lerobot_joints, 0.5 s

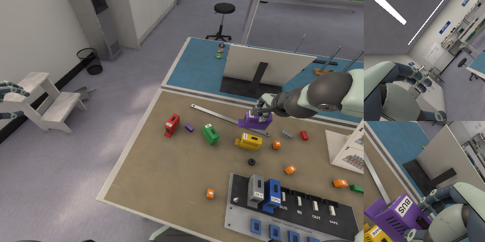R joints 151 46 31 126 51 13 -13, 485 -268 1061, 6 0 -100, 99 -16 6, 28, tips 13 17 105, 19 58 105, 5 58 105, -9 36 47. L joints 149 115 76 118 60 -13 -94, 424 422 1181, 61 -23 -76, -71 26 -65, 40, tips 13 -13 104, 20 -65 106, 6 -66 105, -8 -34 55. Torso joints 767. Base. Head 0 53. Camera 128 1 1493, 61 0 -80, 0 -100 0
{"right_j1.pos": 151.3, "right_j2.pos": 45.7, "right_j3.pos": 31.5, "right_j4.pos": 126.4, "right_j5.pos": 51.5, "right_j6.pos": 12.7, "right_j7.pos": -13.1, "right_grip.pos": 35, "right_thumb_x.pos": 12.6, "right_thumb_y.pos": 17.0, "right_thumb_z.pos": 104.5, "right_index_x.pos": 19.2, "right_index_y.pos": 58.0, "right_index_z.pos": 105.5, "right_middle_x.pos": 4.9, "right_middle_y.pos": 58.1, "right_middle_z.pos": 105.2, "right_ring_x.pos": -8.6, "right_ring_y.pos": 35.9, "right_ring_z.pos": 46.6, "left_j1.pos": 149.4, "left_j2.pos": 115.3, "left_j3.pos": 75.8, "left_j4.pos": 118.1, "left_j5.pos": 59.8, "left_j6.pos": -12.7, "left_j7.pos": -94.3, "left_grip.pos": 50, "left_thumb_x.pos": 12.6, "left_thumb_y.pos": -12.8, "left_thumb_z.pos": 104.3, "left_index_x.pos": 20.3, "left_index_y.pos": -65.3, "left_index_z.pos": 105.6, "left_middle_x.pos": 5.8, "left_middle_y.pos": -65.8, "left_middle_z.pos": 105.4, "left_ring_x.pos": -8.5, "left_ring_y.pos": -33.9, "left_ring_z.pos": 55.5, "t1.pos": 767.2, "forward.pos": 0.0, "left.pos": 0.0, "turn_left.pos": 0.0, "pan.pos": -0.1, "tilt.pos": 52.6}

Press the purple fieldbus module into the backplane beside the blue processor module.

{"right_j1.pos": 170.7, "right_j2.pos": 88.0, "right_j3.pos": 30.8, "right_j4.pos": 132.2, "right_j5.pos": 68.5, "right_j6.pos": 5.5, "right_j7.pos": -58.5, "right_grip.pos": 17, "right_thumb_x.pos": 15.1, "right_thumb_y.pos": 39.9, "right_thumb_z.pos": 98.4, "right_index_x.pos": 18.1, "right_index_y.pos": 45.6, "right_index_z.pos": 102.2, "right_middle_x.pos": 4.6, "right_middle_y.pos": 46.8, "right_middle_z.pos": 101.2, "right_ring_x.pos": -8.5, "right_ring_y.pos": 35.9, "right_ring_z.pos": 46.5, "left_j1.pos": 149.3, "left_j2.pos": 115.4, "left_j3.pos": 75.5, "left_j4.pos": 118.1, "left_j5.pos": 59.6, "left_j6.pos": -12.7, "left_j7.pos": -94.5, "left_grip.pos": 50, "left_thumb_x.pos": 12.4, "left_thumb_y.pos": -12.8, "left_thumb_z.pos": 104.2, "left_index_x.pos": 20.3, "left_index_y.pos": -65.3, "left_index_z.pos": 105.6, "left_middle_x.pos": 5.8, "left_middle_y.pos": -65.9, "left_middle_z.pos": 105.4, "left_ring_x.pos": -8.5, "left_ring_y.pos": -34.1, "left_ring_z.pos": 54.7, "t1.pos": 768.5, "forward.pos": -0.1, "left.pos": -0.1, "turn_left.pos": 0.0, "pan.pos": -0.1, "tilt.pos": 52.6}
